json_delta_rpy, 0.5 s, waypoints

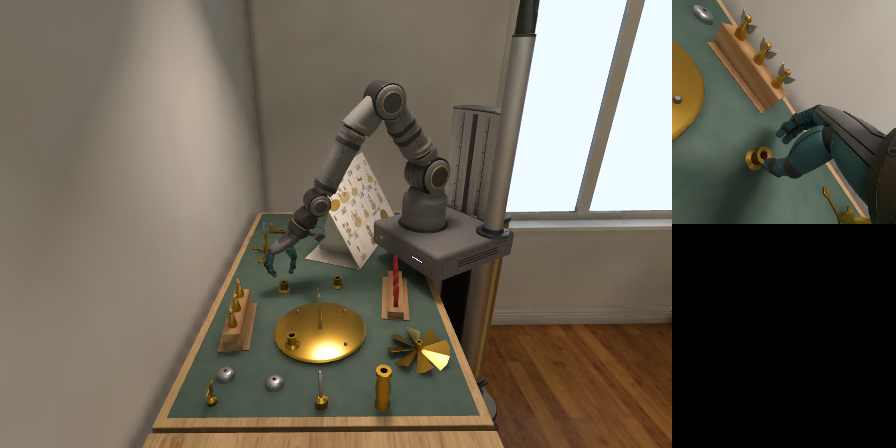R 497 -74 866, 0 0 -100, 96 -27 1, 33, tips 13 17 105, 20 62 105, 6 62 105. Base. Camera 831 808 1414, -46 -79 -40, -86 50 -1

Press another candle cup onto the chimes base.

{"arm": {"position": {"x": -1.9, "y": -1.1, "z": -31.6}, "grip": 0.39, "thumb": {"thumb_x": 0.1, "thumb_y": 1.4, "thumb_z": 0.0}, "index": {"index_x": 0.0, "index_y": -1.5, "index_z": 0.0}, "middle": {"middle_x": 0.0, "middle_y": -1.5, "middle_z": 0.0}}, "base": {"forward": 0.2, "left": 0.0, "turn_left": 0.0}}
